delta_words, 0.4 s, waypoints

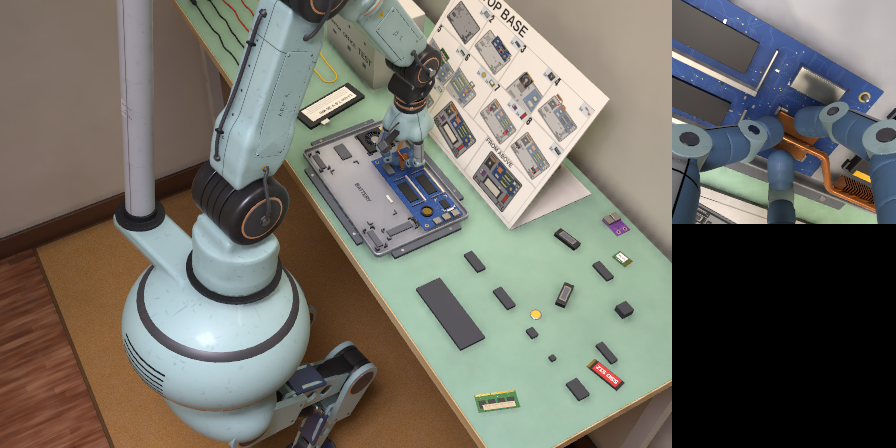R 135 1174 1110, 1 100 0, -46 0 89, 15, tips 0 -9 143, 16 7 145, -19 8 145. Base. Camera 1199, 0 78 63, 100 0 0

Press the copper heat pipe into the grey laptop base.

R up 5 away 1 tipaway 0 close 15t500493502i498501500m504501500 B500500500
